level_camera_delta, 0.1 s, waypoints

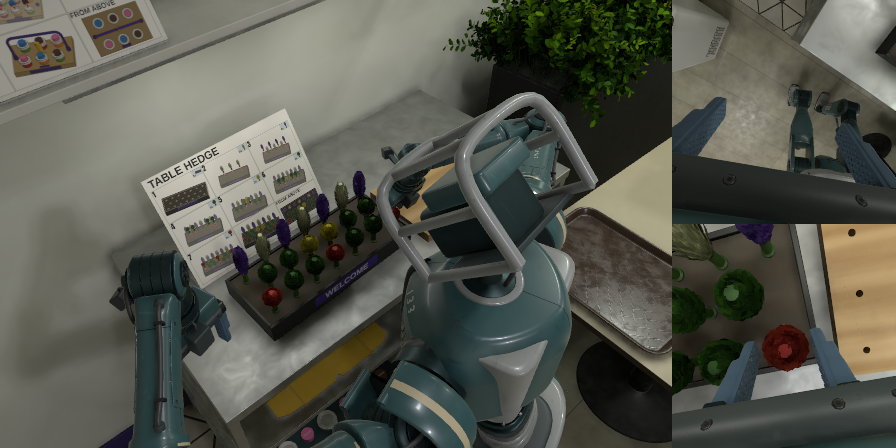R 77 931 966, -22 94 27, 75 -1 66, 51. L -256 713 423, -1 100 0, 53 0 85, 110. Base. Camera 1897, -5 71 70, 100 6 0

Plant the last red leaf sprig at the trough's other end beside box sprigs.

R500447501500500500500 L500500500499500499500 B500500500
